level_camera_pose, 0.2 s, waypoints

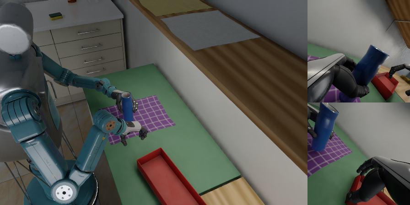R -80 799 629, 2 100 2, 86 -3 52, 62, tips 15 8 124, 21 85 126, 4 86 125. L -121 820 832, 25 26 -93, -97 0 -26, 44, tips 15 -17 124, 21 -75 125, 4 -77 125. Base. Camera 938, 1 68 74, 100 -1 0
R480700407502600502586497552062t500500500i500500500m500500500 L470705458525526407403500474044t500500500i500500500m500500500 B500500500

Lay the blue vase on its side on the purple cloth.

R480700407502600502586497551062m500501500 L470705459525531408403500474029t503469492i499520495m500512497
